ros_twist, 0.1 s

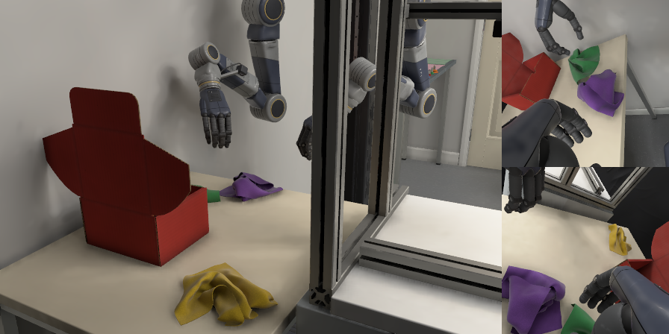R 354 -192 151, -3 -3 -100, 68 73 -4, 40, tips 15 19 124, 21 74 125, 4 75 125, -13 75 122, -28 77 109. L 264 51 122, -1 0 -100, -58 82 1, 36, tips 15 -21 124, 21 -72 125, 4 -72 125, -12 -73 122, -28 -75 110. Base. Camera 1452 559 549, -81 -49 -34, -51 86 -3

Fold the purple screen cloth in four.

right_twist: {linear: {x: 0.018, y: 0.005, z: -0.079}, angular: {x: 0.08, y: -0.08, z: 0.58}}
right_gripper: {position: 0.039}
right_thumb: {thumb_x: 0.000, thumb_y: 0.000, thumb_z: 0.000}
right_index: {index_x: 0.000, index_y: 0.000, index_z: 0.000}
right_middle: {middle_x: 0.000, middle_y: 0.000, middle_z: 0.000}
right_ring: {ring_x: 0.000, ring_y: 0.000, ring_z: 0.000}
right_little: {little_x: 0.000, little_y: 0.000, little_z: 0.000}
left_twist: {linear: {x: 0.000, y: 0.000, z: 0.000}, angular: {x: 0.00, y: 0.00, z: 0.00}}
left_gripper: {position: 0.035}
left_thumb: {thumb_x: 0.000, thumb_y: 0.000, thumb_z: 0.000}
left_index: {index_x: 0.000, index_y: 0.000, index_z: 0.000}
left_middle: {middle_x: 0.000, middle_y: 0.000, middle_z: 0.000}
left_ring: {ring_x: 0.000, ring_y: 0.000, ring_z: 0.000}
left_little: {little_x: 0.000, little_y: 0.000, little_z: 0.000}
cmd_vel: {linear: {x: 0.000, y: 0.000}, angular: {z: 0.00}}
